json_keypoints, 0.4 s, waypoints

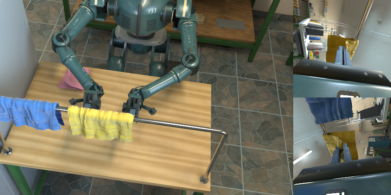R 736 -140 1097, 89 0 45, 45 0 -89, 10. L 730 42 1097, 89 -1 45, -45 0 89, 2. Base. Camera 1474 107 2210, -61 -1 -79, -11 99 7
{"right": {"points": [628.7, -139.5, 1042.3, 729.0, -140.0, 1109.9, 742.6, -140.1, 1083.1]}, "left": {"points": [622.7, 42.6, 1043.2, 725.0, 41.6, 1106.7, 734.8, 41.5, 1087.1]}, "base": [0.0, 0.0, 0.000]}

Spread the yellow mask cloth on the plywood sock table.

{"right": {"points": [624.6, -139.9, 1044.6, 726.0, -140.5, 1110.0, 737.6, -140.5, 1087.0]}, "left": {"points": [618.5, 42.3, 1045.6, 721.4, 41.2, 1108.1, 730.5, 41.1, 1089.8]}, "base": [0.0, 0.1, 0.000]}
